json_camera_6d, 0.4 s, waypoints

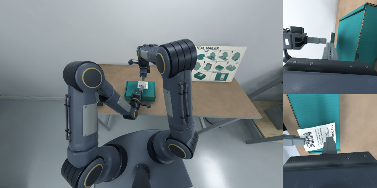R 14 -116 726, 0 56 83, 6 -83 56, 0. L 5 -40 687, 31 -68 67, -1 70 71, 0. Base. Head -13 56. Camera 686, 0 -56 -83
{"right": {"position": [0.014, -0.116, 0.726], "rotation": [-0.998, -0.048, 0.028, 0.056, -0.828, 0.558], "gripper": 0.000}, "left": {"position": [0.005, -0.040, 0.687], "rotation": [0.952, 0.223, -0.208, -0.008, 0.700, 0.714], "gripper": 0.000}, "base": [0.000, 0.000, 0.000], "head": [-0.231, 0.979]}

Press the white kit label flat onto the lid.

{"right": {"position": [0.015, -0.104, 0.728], "rotation": [-0.998, -0.043, 0.035, 0.056, -0.832, 0.551], "gripper": 0.000}, "left": {"position": [0.007, -0.027, 0.703], "rotation": [0.950, 0.224, -0.219, -0.010, 0.719, 0.695], "gripper": 0.000}, "base": [0.000, 0.000, 0.000], "head": [-0.230, 0.979]}
